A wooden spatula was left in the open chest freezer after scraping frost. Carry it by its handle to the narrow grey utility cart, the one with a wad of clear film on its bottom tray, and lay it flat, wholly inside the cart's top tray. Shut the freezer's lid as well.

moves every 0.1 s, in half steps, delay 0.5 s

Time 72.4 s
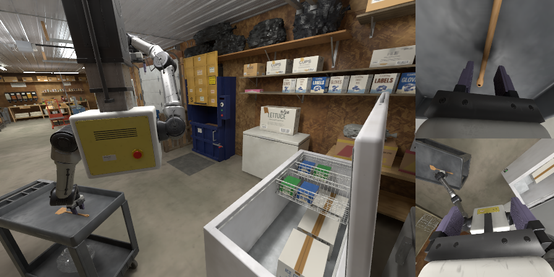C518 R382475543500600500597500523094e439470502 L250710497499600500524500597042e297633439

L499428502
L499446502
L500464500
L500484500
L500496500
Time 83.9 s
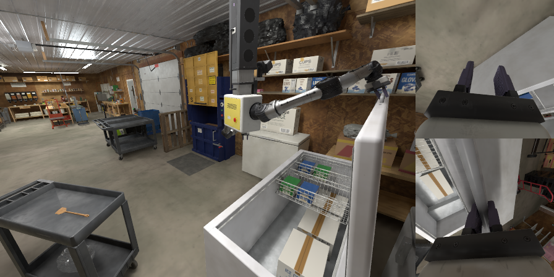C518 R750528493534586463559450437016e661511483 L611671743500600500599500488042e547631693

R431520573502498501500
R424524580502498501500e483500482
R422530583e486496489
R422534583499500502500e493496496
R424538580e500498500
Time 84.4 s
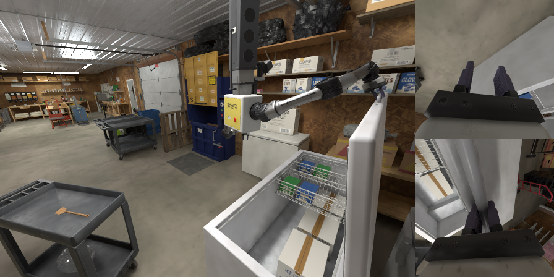C518 R747528496535586462559449437016e659511481 L611671743500600500599500488042e547631693

R425540578e504496505
R426544577e507494511
R427548578e510492518
R429550574499500502500e516492524
R431554573500500500500e519490530
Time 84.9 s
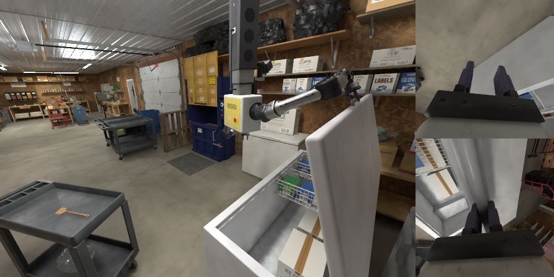C518 R728534516536585462558447438016e656511477 L611671743500600500599500488042e547631693

R431556573e522488537
R433558569e527488544
R435562568500500500500e531488554
R436564567e534490560
R436566567e538494569
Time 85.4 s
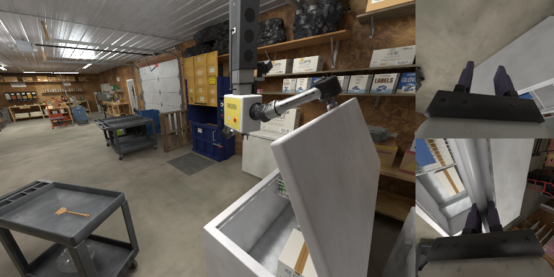C518 R709545537537584461558446438016e658509481 L611671743500600500599500488042e547631693

R438568563e538498577
R439570562499500502500
R442572561
R443576559500498500500
R445578556
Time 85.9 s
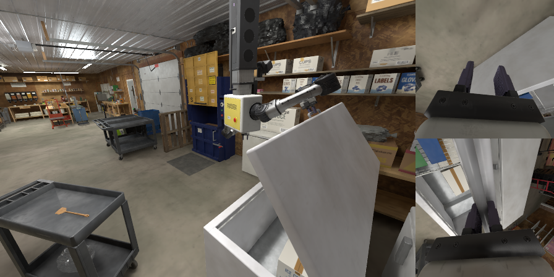C518 R692560555538584460557445439016e666506494 L611671743500600500599500488042e547631693

R446580554
R447580552499500502500e525538606
R450584552
R451586550499500502500
R453586547
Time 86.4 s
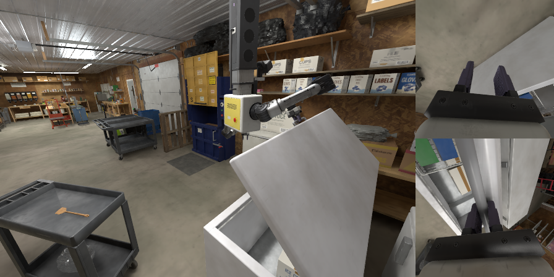C518 R676579572538583460557444439016e676507518 L611671744500600500599500488042e547631693

R456588546500500500500
R458590542
R459592541
R460594539499500502500
R464594537498500499500e477582573
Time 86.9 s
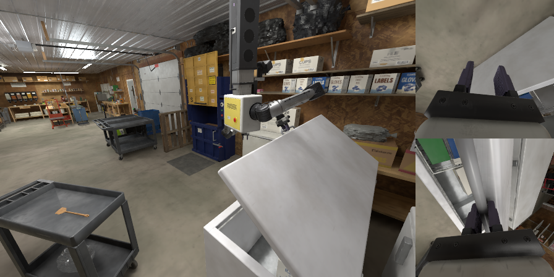C518 R662602587539583459556444440016e682520548 L611671744500600500599500488042e547631693

R465596535e474580566 Le499504502
R467598531e471580555
R470598531e472600535
R472600527500500500500e473618514
R473602526e471622501
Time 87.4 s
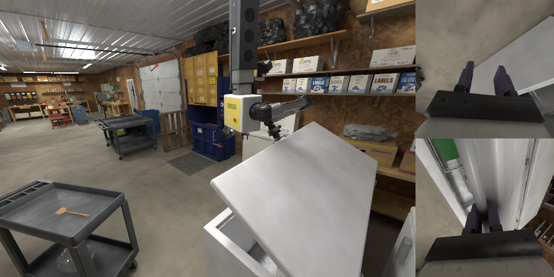C518 R651627598539582458556443440016e681542571 L611671744500600500599500488042e547631693

R477602523500500500500e464612502
R478602522e458608496
R481604519498500499500e451610489
R482604517e443612478
R485604514e439604477
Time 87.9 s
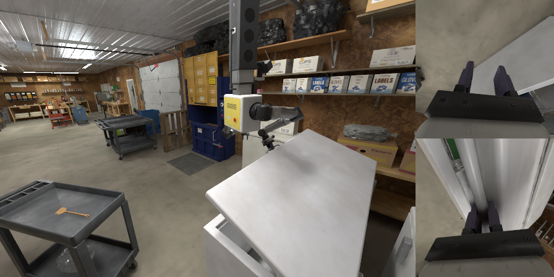C518 R643654607540581458555442441016e674568583 L611671744500600500599500488042e547631693

R488600512e435594477
R490592508500500500500e432584478
R494580506e434568486
R495570504500498500500e441554490
R496554502e453538497
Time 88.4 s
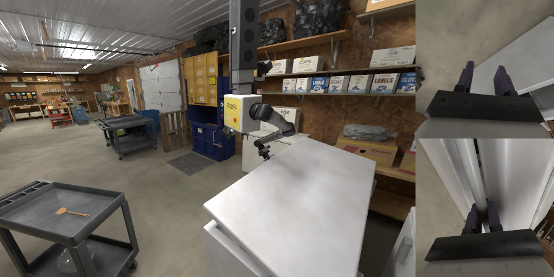C518 R638682613541580457555440441016e661598581 L611671744500600500599500488042e547631693

R497542501500500500500e461528500
R497526501e472520497
R498516499e481514496
R498510499
R498510499
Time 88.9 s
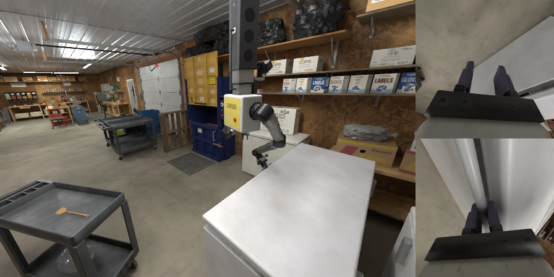C518 R635707615541580456555440442016e643619577 L611671744500600500599500488042e547631693

R498510499
R498508499
hold
hold
R497500501500500500500
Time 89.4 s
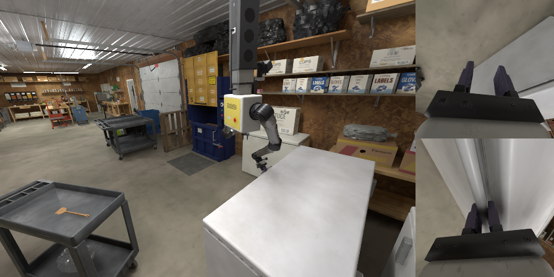C518 R635714615541580456554440442016e635624577 L611671744500600500599500488042e547631693

hold
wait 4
L497500501
hold
R497500501500500500510
hold
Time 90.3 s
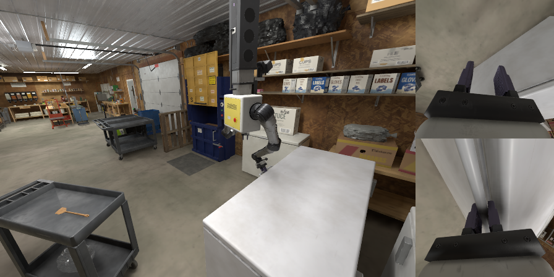C518 R635715615541580456554439442016e634625577 L611671744500600500599500488042e547631693

hold
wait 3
R503500499500500500504
R498496503
R493490508500500500515
R485474517
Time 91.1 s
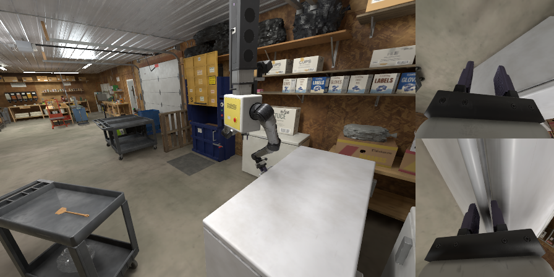C518 R634715615541580456554440442026e634625577 L611671744500600500599500488042e547631693

R477454526
R467436536
R460424543
R460422543e507476530
R464428541e504476533
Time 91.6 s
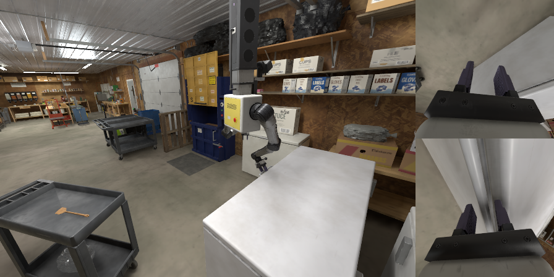C518 R634714616541580456554440442043e634624578 L611671744500600500599500488042e547631693

R471444532
R479464520
R490482508
R498494503
hold
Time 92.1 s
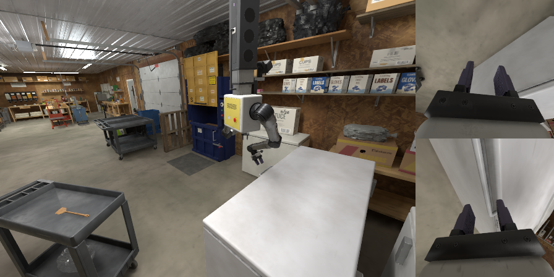C518 R624695627541580456554440442045e637620582 L611671744500600500599500488042e547631693

hold
hold
hold
hold
hold
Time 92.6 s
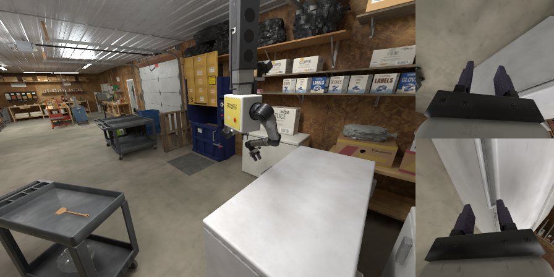C518 R621688631541580456554440442045e637617586 L611671744500600500599500488042e547631693

hold
hold
hold
hold
hold
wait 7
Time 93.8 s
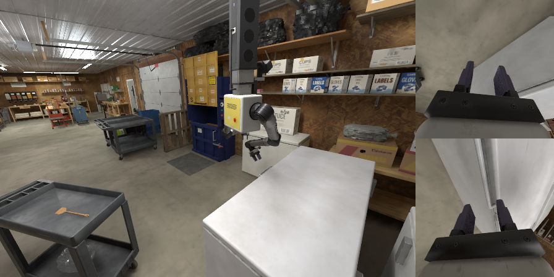C518 R620688631541580456554440442045e637617586 L611671744500600500599500488042e547631693

hold
hold
hold
hold
hold
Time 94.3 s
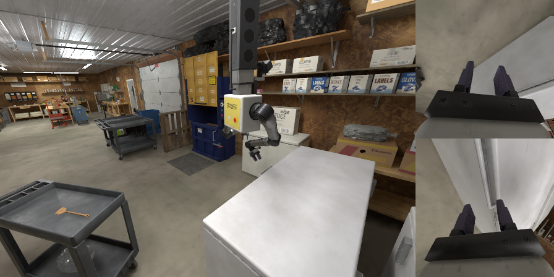C518 R620688631541580456554440442045e637617586 L611671744500600500599500488042e547631693

done
